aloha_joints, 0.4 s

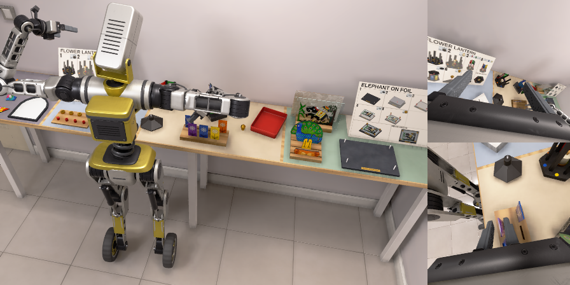R joints 69 105 -97 131 -69 52 -74, 245 -288 142, 5 56 -83, 100 -9 0, 22. L joints 5 83 59 124 -66 86 40, 325 308 529, 74 -45 -51, -26 -88 40, 110. Torso joints 462. Base. Camera -1220 -496 1376, 73 5 -69, 9 -100 3
[0.081, 1.446, 1.027, 2.171, -1.153, 1.500, 0.704, 1.00, 1.210, 1.827, -1.686, 2.293, -1.198, 0.906, -1.298, 0.20, 0.462, 0.000, 0.000, 0.000]

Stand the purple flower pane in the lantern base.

[0.080, 1.447, 1.026, 2.171, -1.153, 1.499, 0.704, 1.00, 1.189, 1.804, -1.712, 2.270, -1.212, 0.869, -1.316, 0.20, 0.462, 0.000, 0.000, 0.000]
